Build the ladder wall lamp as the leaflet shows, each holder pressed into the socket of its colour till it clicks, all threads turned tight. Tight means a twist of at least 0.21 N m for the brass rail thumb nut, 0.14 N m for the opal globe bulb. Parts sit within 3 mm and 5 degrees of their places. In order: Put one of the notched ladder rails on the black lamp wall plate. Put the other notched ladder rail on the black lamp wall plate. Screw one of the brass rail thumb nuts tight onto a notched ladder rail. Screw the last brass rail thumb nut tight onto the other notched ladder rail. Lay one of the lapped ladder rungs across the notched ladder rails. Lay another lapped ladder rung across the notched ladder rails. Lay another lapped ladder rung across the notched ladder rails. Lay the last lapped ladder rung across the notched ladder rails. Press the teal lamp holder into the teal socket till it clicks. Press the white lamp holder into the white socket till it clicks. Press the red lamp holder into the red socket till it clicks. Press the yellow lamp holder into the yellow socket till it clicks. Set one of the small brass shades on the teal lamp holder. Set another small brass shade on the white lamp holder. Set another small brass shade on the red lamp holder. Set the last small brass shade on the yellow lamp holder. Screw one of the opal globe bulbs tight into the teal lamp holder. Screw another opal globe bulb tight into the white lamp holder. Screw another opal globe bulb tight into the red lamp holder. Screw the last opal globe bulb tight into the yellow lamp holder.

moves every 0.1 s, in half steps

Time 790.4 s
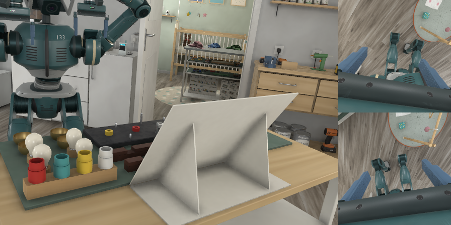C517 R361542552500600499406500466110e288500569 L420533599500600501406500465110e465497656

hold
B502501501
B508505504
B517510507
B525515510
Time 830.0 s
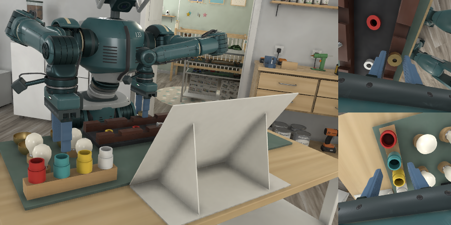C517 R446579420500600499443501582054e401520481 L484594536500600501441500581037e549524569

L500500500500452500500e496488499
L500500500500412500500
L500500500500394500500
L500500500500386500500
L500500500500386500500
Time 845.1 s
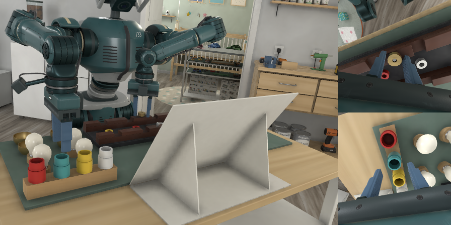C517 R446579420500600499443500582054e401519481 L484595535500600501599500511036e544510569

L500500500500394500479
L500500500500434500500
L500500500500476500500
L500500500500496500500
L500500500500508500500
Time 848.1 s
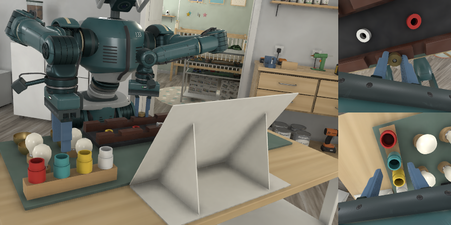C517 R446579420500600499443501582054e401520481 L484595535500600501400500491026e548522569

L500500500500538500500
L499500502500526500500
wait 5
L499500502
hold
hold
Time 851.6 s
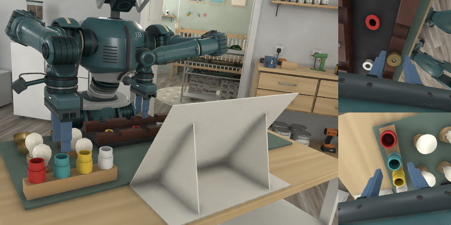C517 R446579420500600499443501582054e401520481 L483595536500600501438500578036e549524569

L500500500500418500500
L501498498500400500500
L500500500499394502500
L500500500499394502500
L500500500500394500500
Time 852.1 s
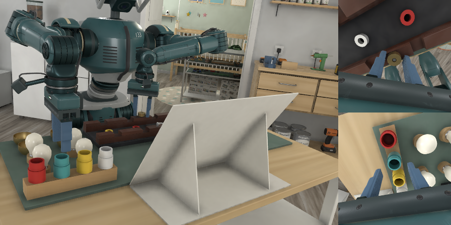C517 R446579420500600499443501582054e401520481 L483595536500600500400500496036e548522569

L500500500500396500500e496486499
L500500500500402500479
L500500500500440500500
L500500500500478500500
hold
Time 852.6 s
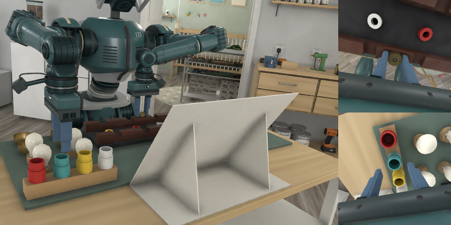C517 R446579420500600499443501582054e401520481 L483595536500600500418500442027e548520569

L500500500500502500500
L500500500500514500500
L500500500500530500500
L500500500500536500500
L500500500500536500500
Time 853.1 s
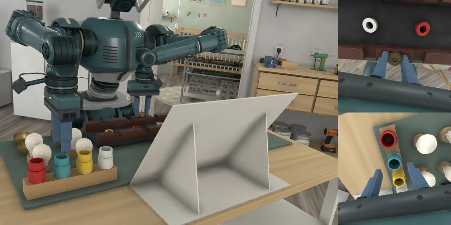C517 R446579420500600499443501582054e401520481 L483595536500600500408500460027e548521569

L498500499500536500500
L498500499500534500500
L498500499500522500500
hold
hold
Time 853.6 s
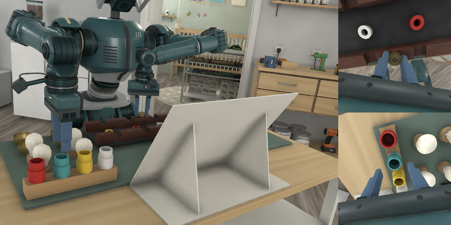C517 R446579420500600499443501582054e401520481 L483595536500600501402500479025e548521569

L498500499500518500500
L498500499500536500500
L498500499499544502500
L498500499500544503500e503500502
L498500499502544501500
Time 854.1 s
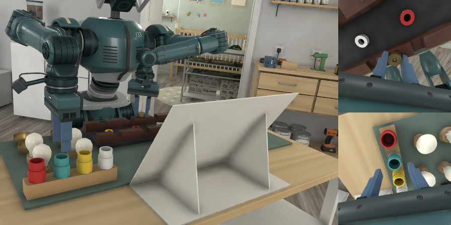C517 R446579420500600499443501582054e401519481 L484595536500600501401500511027e548522569

L498500499500544500500
L499500502500544500500
L499500502500544500500
L499500502500544500500
L497500500500540500500
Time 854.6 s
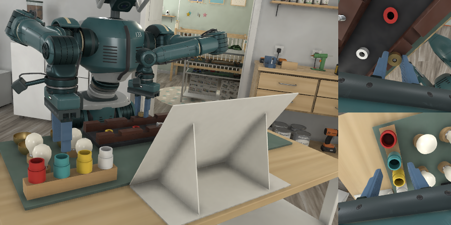C517 R446579420500600499443500582054e401519481 L484595536500600501413500549026e548523569

L497500500500526500500
hold
hold
L497500500499514502500
L497500500499526502500
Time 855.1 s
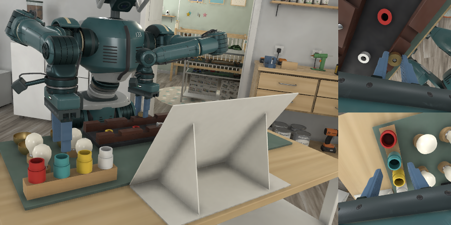C517 R446579420500600499443500582054e401519481 L484595536500600500420500560026e549523569

L497500500500532500500
L499500502502534501500
L499500502502536501500
L499500502500532500500e500498500
L497500500500520500500
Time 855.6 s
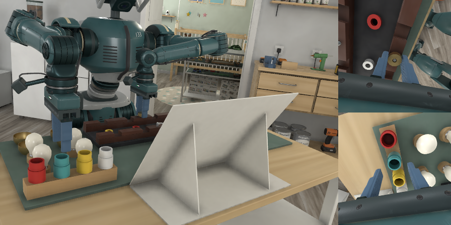C517 R446579420500600499443501582054e401519481 L484595536500600501440499580027e549524569

hold
hold
L499500502500502500510
L499500502500502500509
L500500500500500500500
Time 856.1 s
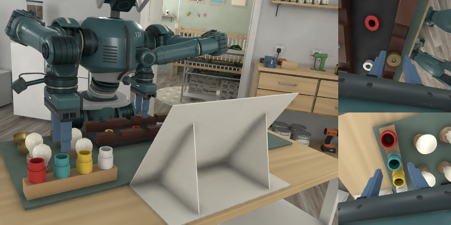C517 R445579420500600499443501582054e401519481 L483595536500600501442499582036e549524569

hold
L500500500500492500500
L500500500500456500500
L500500500500418500500
L500500500500400500500e497488500
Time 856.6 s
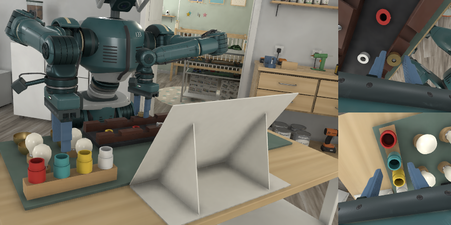C517 R446579420500600499443501582054e401519481 L483595536500600501414500551036e549524569

L500500500500396500500
L500500500500396500500
L500500500500396500500
L500500500500396500500
L500500500500402500479e497486500
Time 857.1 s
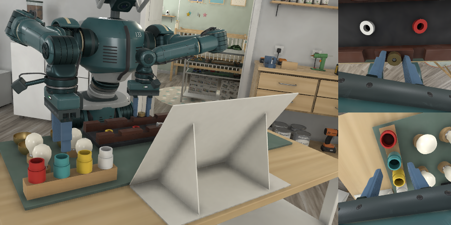C517 R446579420500600499443501582054e401520481 L483595536500600501409500458035e548521569

L500500500500440500500
L501500498500478500500
hold
L500500500500502500500
L500500500500514500500
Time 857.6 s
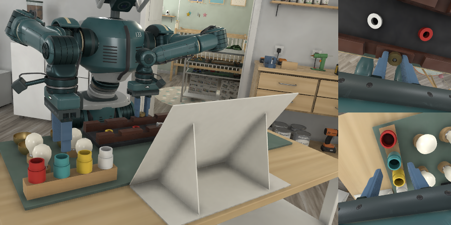C517 R446579420500600499443501582054e401519481 L483595536500600501418501443027e548520569

L500500500499530502500
L500500500499538502500
L500500500500538500500
L498500499500538500500
L498500499500536500500
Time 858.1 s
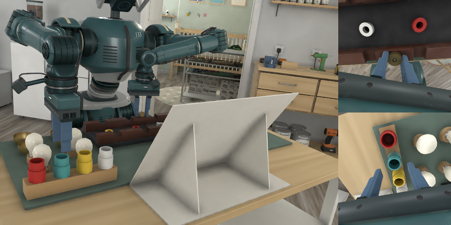C517 R446579420500600499443501582054e401519481 L483595536500600501404500474026e548521569

L498500499500522500500
hold
hold
L498500499500518500500
L498500499500536500500
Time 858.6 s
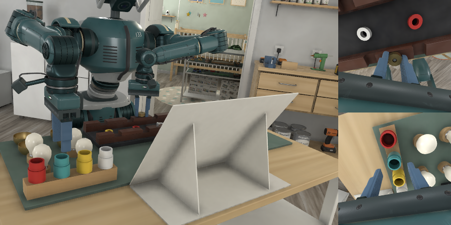C517 R446579420500600499443501582054e401519481 L484595536500600501401500488026e548522569

L498500499500544500500
L497500500500546500500
L499500502499546502500
L499500502499544502500e500496503
L498500499500544500500
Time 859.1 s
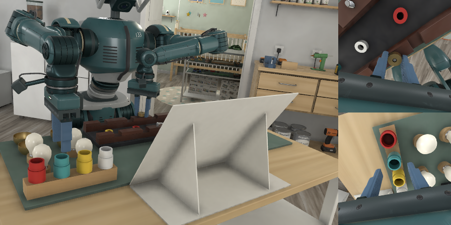C517 R446579420500600499443500582054e401520481 L484595536500600500404500528028e549522569

L498500499500544500500
L497500500500544500500
L499500502500540500500
L499500502500524500500
hold
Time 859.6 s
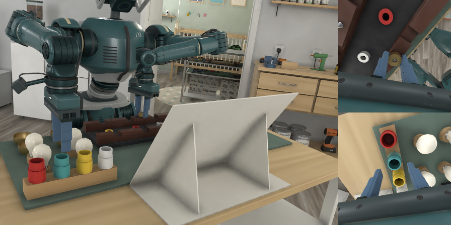C517 R446579420500600499443501582054e401520481 L484595536500600500417500556025e549523569

hold
L497500500502500501511
hold
L500500500500500500500
hold
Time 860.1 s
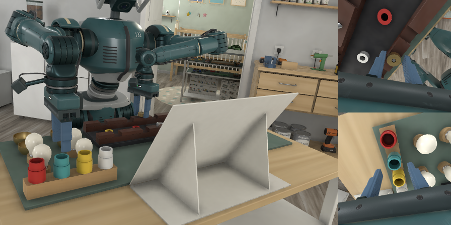C517 R446579420500600499443501582054e401520481 L483595536500600501418499557036e548523569

L502500501500492500500
L500500500500456500500
L500500500500418500500
L500500500500398500500
L500500500500402500479e496486499
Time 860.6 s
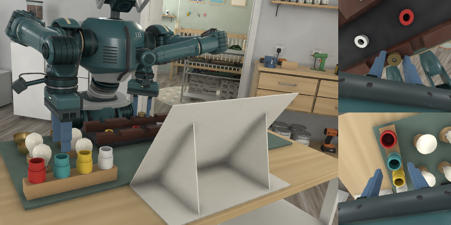C517 R446579420500600499443501582054e401520481 L483595536500600500400500499036e548522569

L500500500500440500500
L500500500500478500500
hold
L498500499500502500500
L498500499500512500500
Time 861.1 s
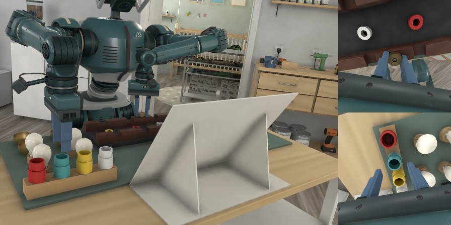C517 R446579420500600499443501582054e401520481 L483595536500600500402500482025e548521569

L498500499500526500500
L498500499500534500500
L498500499499536502500
L498500499499536502500
L498500499500534500500
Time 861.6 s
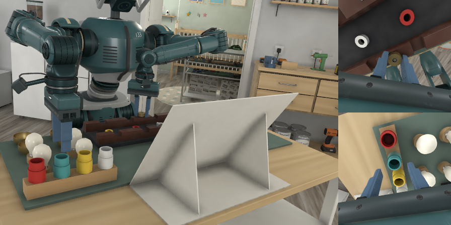C517 R446579420500600499443501582054e401520481 L484595536500600500401500510027e548522569

L498500499500522500500
hold
hold
L499500502500518500500
L499500502500534500500
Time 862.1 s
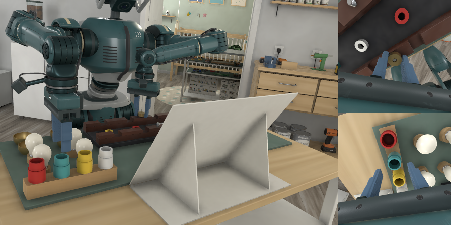C517 R446579420500600499443501582054e401520481 L484595536500600500403500524027e548522569

L498500499502540501500
L498500499502540501500
L497500500500540500500
L499500502500536500500
L499500502500524500500
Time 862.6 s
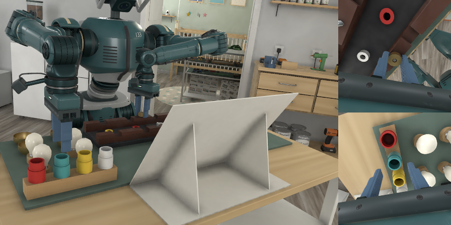C517 R446579420500600499443501582054e401520481 L484595536500600501417500556026e549524569

hold
hold
L497500500500500500511
hold
hold
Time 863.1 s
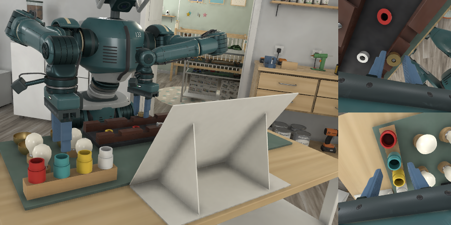C517 R445579420500600499443501582054e401520481 L483595536500600501418500557036e548524569

hold
L503500500500494500500
L501500498500456500500e499488502
L500500500500416500500
L500500500500398500500
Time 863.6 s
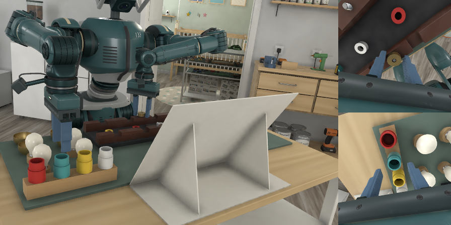C517 R445579420500600499443501582054e401520481 L483595536500600501402500518036e548522569

L500500500499404502479
L500500500500440500500
L500500500500480500500
hold
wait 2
L498500499500502500500
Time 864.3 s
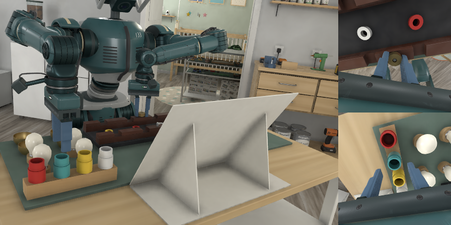C517 R446579420500600499443501582054e401520481 L483595536500600501402500482025e548521569

L498500499500512500500
L498500499500526500500
L498500499500534500500
L498500499499536502500
L497500500499534502500
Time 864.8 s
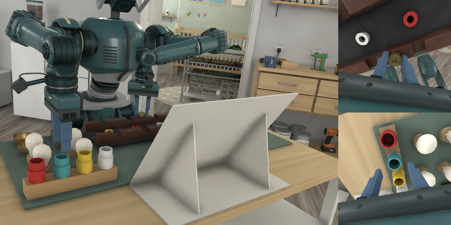C517 R446579420500600499443501582054e401520481 L484595536500600501400500502027e548522569

L499500502500532500500
L499500502500522500500
hold
L498500499
hold
L498500499500502500500
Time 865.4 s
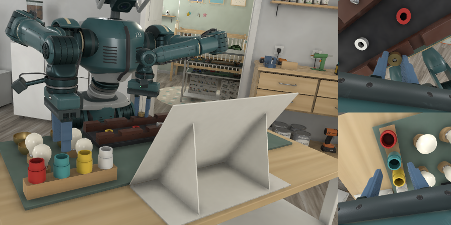C517 R446579420500600499443501582054e401520481 L484595536500600500401500516027e548523569

L498500499500514500500
L498500499500526500500
L497500500500532500500
L499500502502532501500e500496500
L499500502502532501500
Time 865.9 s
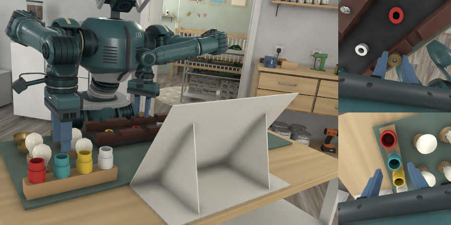C517 R446579420500600499443501582054e401520481 L484595536500600501407500536027e548523569

L498500499500530500500
L498500499500520500500
hold
hold
L499500502499516502500
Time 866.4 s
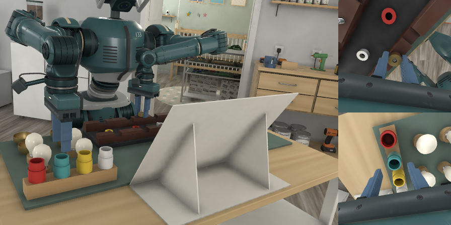C517 R446579420500600499443500582054e401520481 L484595536500600501413500550026e548523569

L499500502499532502500
L499500502500536500500
L497500500500540500500
L497500500500542500500
L497500500500538500500
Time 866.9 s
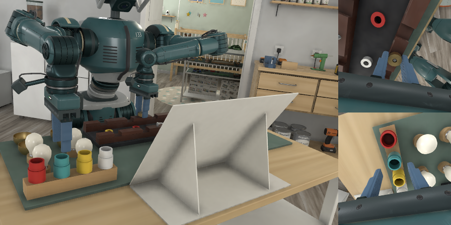C517 R446579420500600499443500582054e401520481 L484595536500600500433500574027e549524569

L499500502500524500500
L499500502502510501500
hold
hold
L499500502500502500510
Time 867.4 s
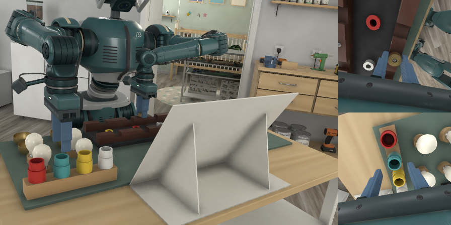C517 R446579420500600499443501582054e401520481 L483595536500600501441499581027e549524569

L499500502500502500509
hold
hold
L501500498500492500500
L500500500500456500500
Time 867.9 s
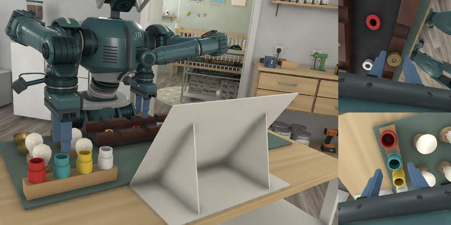C517 R446579420500600499443501582054e401520481 L483595536500600501436499577036e549524569

L500500500500418500500e496488499
L500500500500400500500
L500500500500396500500
L500500500500396500500
L500500500500396500500
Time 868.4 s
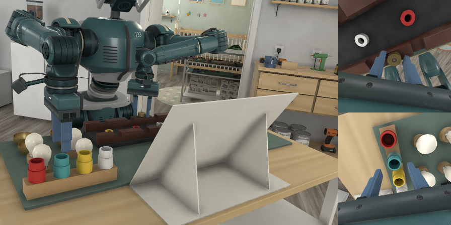C517 R446579420500600499443501582054e401520481 L483595536500600500400500494036e548522569

L500500500500396500500e497488500
L500500500500404500479
L500500500500438500500
hold
hold
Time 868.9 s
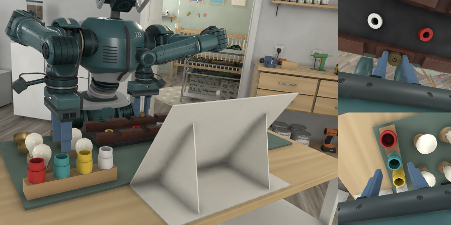C517 R446579420500600499443501582054e401520481 L483595536500600500419500442027e548520569

L500500500500502500500
L500500500500516500500
L500500500499532502500
L500500500499540502500
L500500500500540500500
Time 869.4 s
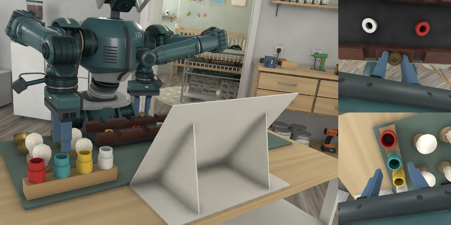C517 R446579420500600499443501582054e401520481 L483595536500600500408500461027e548521569

L498500499500538500500
L498500499500536500500
L498500499500522500500
L498500499500508500500
hold
hold
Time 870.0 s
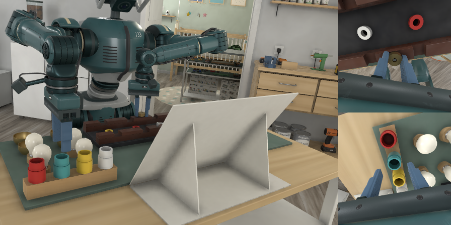C517 R446579420500600499443501582054e401520481 L483595536500600500402500481025e548522569

L498500499500516500500
L498500499500534500500
L498500499500542500500e498498499
L498500499500544500500
L499500502500542500500
